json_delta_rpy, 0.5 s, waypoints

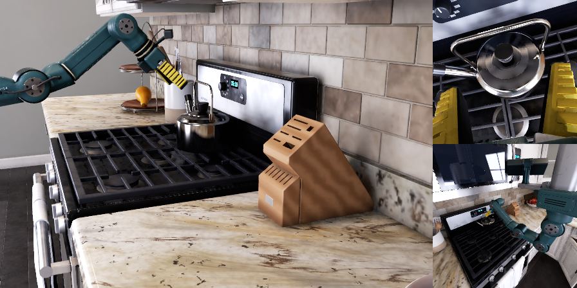R 599 16 234, 68 2 -73, 2 -100 0, 92. Base. Camera 192 -1342 411, 35 90 -25, 93 -37 0

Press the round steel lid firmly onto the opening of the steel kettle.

{"arm": {"position": {"x": -8.6, "y": -0.6, "z": 8.0}, "rotation": {"roll": 0.0, "pitch": 0.4, "yaw": 0.0}}, "base": {"forward": 0.0, "left": 0.2, "turn_left": 0.0}}
